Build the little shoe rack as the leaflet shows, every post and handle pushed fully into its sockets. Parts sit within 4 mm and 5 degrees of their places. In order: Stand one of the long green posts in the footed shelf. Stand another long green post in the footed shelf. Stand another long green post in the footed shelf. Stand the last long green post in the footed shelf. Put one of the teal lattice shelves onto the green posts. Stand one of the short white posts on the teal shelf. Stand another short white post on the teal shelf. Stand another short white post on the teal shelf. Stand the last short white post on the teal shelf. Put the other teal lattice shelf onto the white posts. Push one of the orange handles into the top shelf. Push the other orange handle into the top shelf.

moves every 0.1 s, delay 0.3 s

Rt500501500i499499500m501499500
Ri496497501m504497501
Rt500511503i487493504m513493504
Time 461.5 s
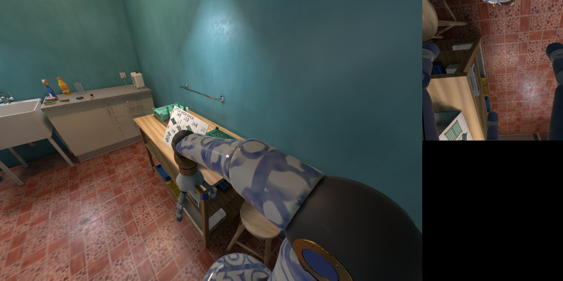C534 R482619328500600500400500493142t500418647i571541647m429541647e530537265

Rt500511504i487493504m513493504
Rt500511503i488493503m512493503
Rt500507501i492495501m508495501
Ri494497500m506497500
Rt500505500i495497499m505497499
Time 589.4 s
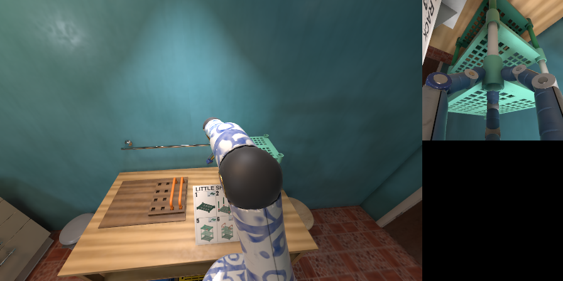C534 R522620384533590530476478594024t500481645i517511645m482511646e514544288

Rt500498500i501501500m499500500
Rt500498500i501501500m499500500
Rt500492500i506503500m494504499
Rt500489500i510505500m491505499
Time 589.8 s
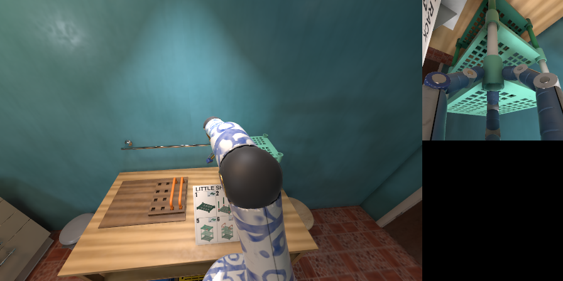C534 R522620384533590530476477594029t500478645i519512646m480512647e514544287

Rt500491501i508504501m493504500
Ri505502501
hold
hold
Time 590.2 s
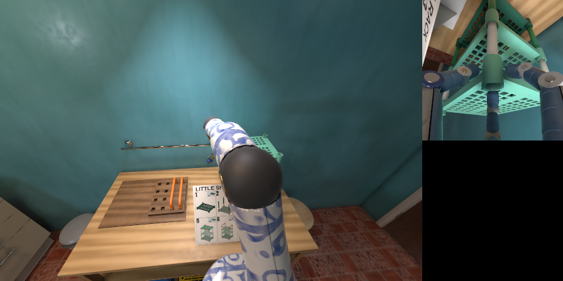C534 R522620384533590530476477594047t500468646i527516646m473516646e514544287

R500490500t500501500i499499500m501499500
R500480499t500506498i492495497m508495497
R497473499500499500500t500502500i498499500m502499500
R492472499499498500500t500505499i494497498m506496498
R484481498496493500500t500510497i488493495m513493495
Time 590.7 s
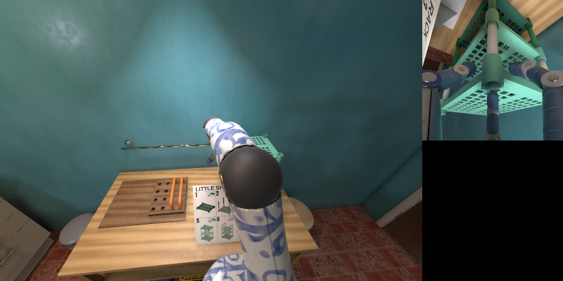C534 R522617384533590530476477594048t500468646i528516646m472516647e515543286

R478494498493487500500t500499501i502501501m498501501
R473507497492484500500
R470516497491484500500
R466523497491484500500
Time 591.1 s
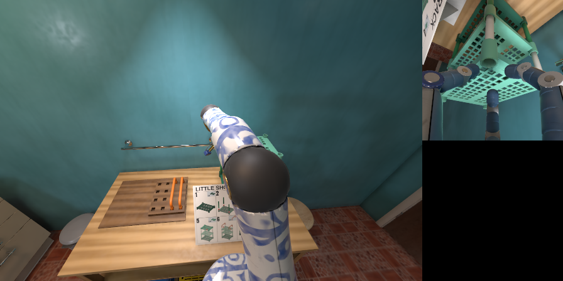C534 R516608384530591529466482592027t500476644i518510643m483510643e515543286

R465529497492484500500
R467530496492484499500
R470528496492484499500
R470528497492483498500e483511512
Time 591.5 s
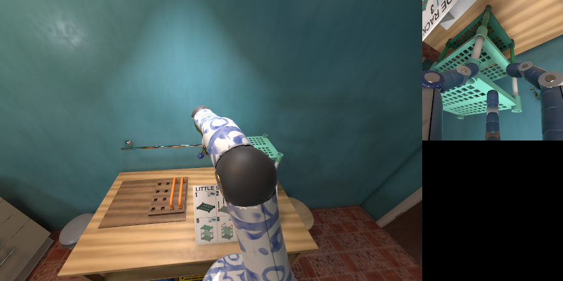C534 R504616382525594524447492585043t500470647i526515646m475515646e511546291

R471528497492483497500e482513512
R470527497493484497500
R471528497493484497500
R470528497493484496500
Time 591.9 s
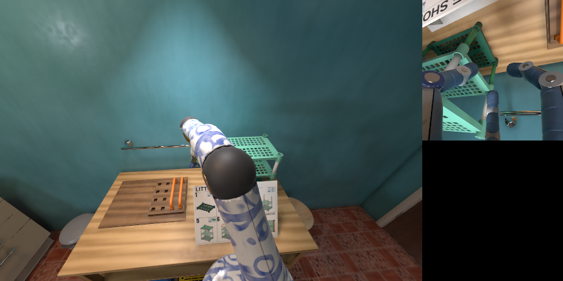C534 R490629381522596518428504569044t500470647i526515646m474515647e504551296

R470528497494484495500
R471528497494484495500
R471529497494484495500
R472530497495484494500
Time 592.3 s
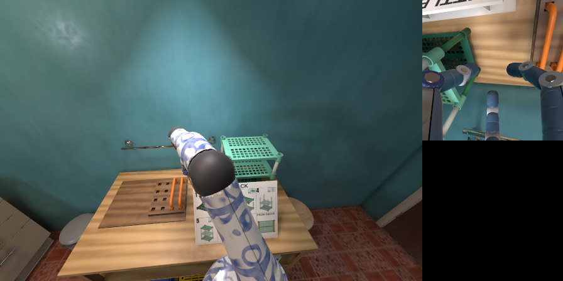C534 R477641379525596513414515549044t500470647i526515646m474515647e496559302

R474531497495484494500
R475532496496483494500
R477533497497484494500
R477535497497485493500
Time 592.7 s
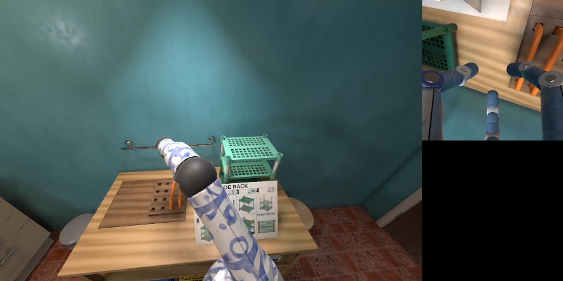C534 R465653378530595511407527526044t500470647i526515646m474515647e488569307

R479535498497486494500
R485527498498489495500
R492516498500492497500
R497507499500496499500
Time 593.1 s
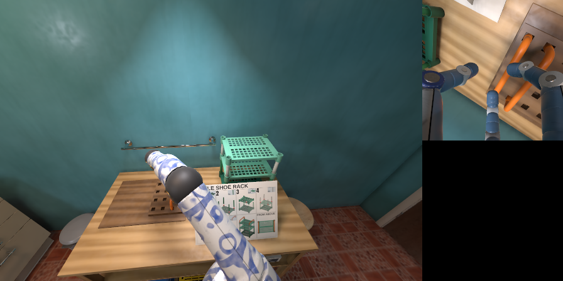C534 R455668377537592513407537502044t500470647i526515646m474515647e479582310

hold
hold
hold
R501507500
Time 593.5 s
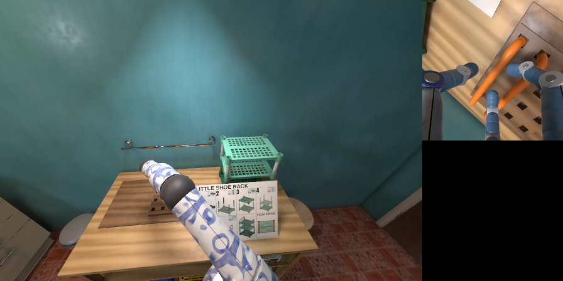C534 R452674377539591515409541492044t500470647i526515646m474515647e477586311

R501515500
R500519501
R500519500
R500517500
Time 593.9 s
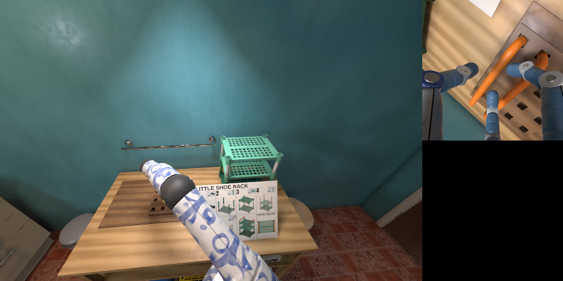C534 R452677377539591515409541493044t500470647i526515646m474515647e476587311

R500514500
R501509500
hold
hold
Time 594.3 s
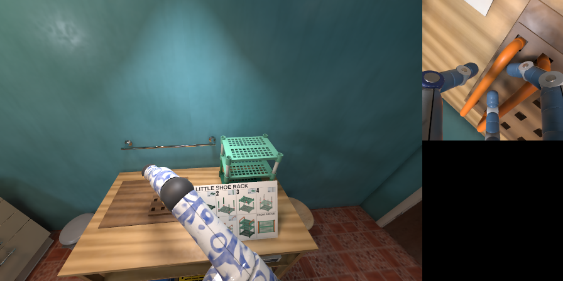C534 R452684377539591515409541493044t500470647i526515646m474515647e475591312

hold
Rt500506500i496497500m505497500
Rt500512500i491494500m510494500
Rt500512500i490494500m510494500
Rt500512500i489494500m511494500
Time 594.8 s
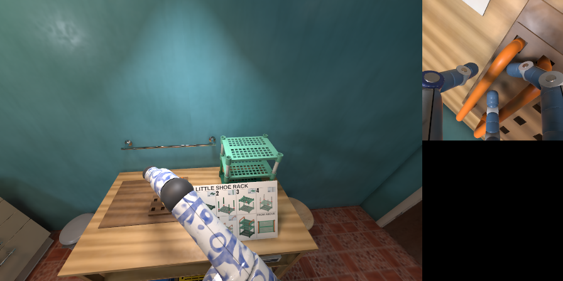C534 R453686377539591515409541493044t500470647i526515646m474515647e475591312

Rt500503500i495498500m505497500
Rt500505497i495497497m505496497
Rt500513492i487491491m513490490
Rt500521488i479486485m521486484
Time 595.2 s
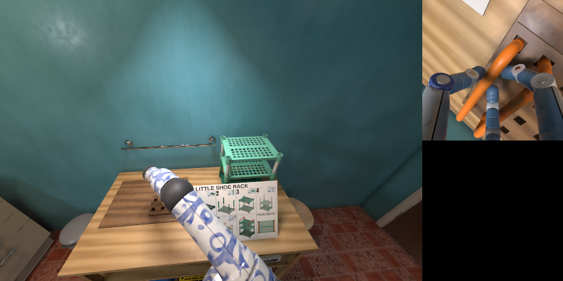C534 R453686377539591515409541493021t500481648i516510647m484510648e475591312

Rt500522487i480485485m521485484
Rt500523488i486485489m515485489
Ri490485491m510486492
Rt500521488m509485492
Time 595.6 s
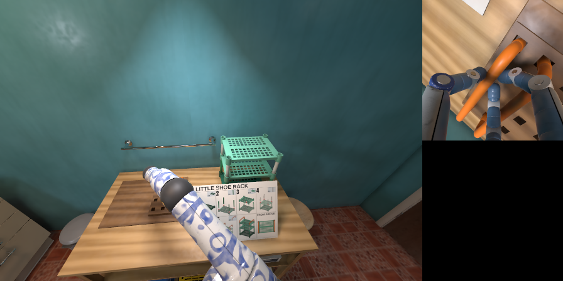C534 R453686377539591515409541493010t500482646i507509643m494508642e475591312

Rt500522488i491484491
R500494500
R500484500i491484491m508484492
R501473500
R503464500t500523487i492483491m507484492
R508457501t500522488i485488488m515488488
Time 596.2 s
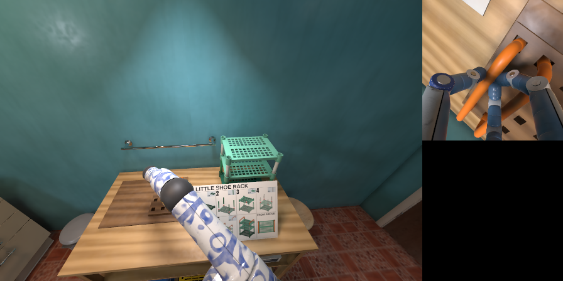C534 R453684377539591515409541493009t500482646i507508643m494507642e476589312

R516452502e512471491
R523450504
R528451504
R532453506
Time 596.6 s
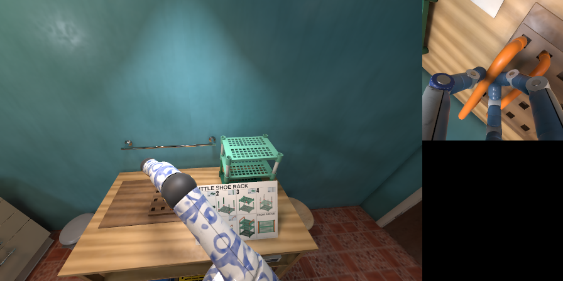C534 R455668377539591515409540493009t500482646i507508643m495508642e480579309

R534454506
R535455506
R536456506
R536457507
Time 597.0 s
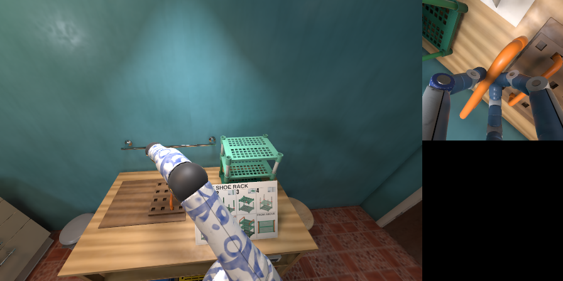C534 R467647379539591515409540493009t500482646i507508642m495508642e489566305

R536457507
R536457507
R536457506
R536457506
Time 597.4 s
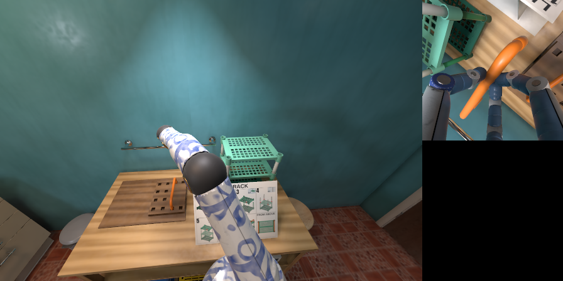C534 R482628382539591515409540492009t500482646i507508642m495508642e500557302

R536457507
R538458507
R540461507
R545468508
